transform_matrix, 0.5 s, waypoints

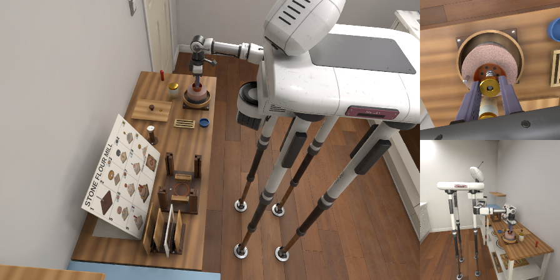R 495 -421 144, 0 0 -100, -9 100 0, 29. Base. Camera 387 745 1073, 1 -63 -77, -100 -8 5
matrix: -0.996 -0.093 -0.002 0.495 -0.093 0.996 0.002 -0.421 0.002 0.002 -1.000 0.144; gripper: 0.029
base: 0.000 0.000 0.000

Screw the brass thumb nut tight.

matrix: -0.851 -0.524 -0.003 0.496 -0.524 0.851 0.000 -0.421 0.002 0.002 -1.000 0.145; gripper: 0.044
